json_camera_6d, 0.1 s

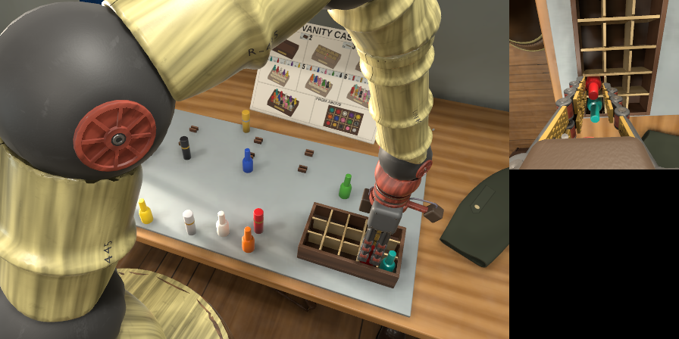R 250 169 845, 1 69 72, 36 -67 64, 27. Base. Camera 820, -1 -69 -72
{"arm": {"position": [0.250, 0.169, 0.845], "rotation": [-0.932, -0.250, 0.261, 0.361, -0.675, 0.644], "gripper": 0.027}, "base": [0.000, 0.000, 0.000]}

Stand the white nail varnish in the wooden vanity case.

{"arm": {"position": [0.249, 0.169, 0.844], "rotation": [-0.932, -0.250, 0.261, 0.361, -0.675, 0.643], "gripper": 0.027}, "base": [0.000, 0.000, 0.000]}
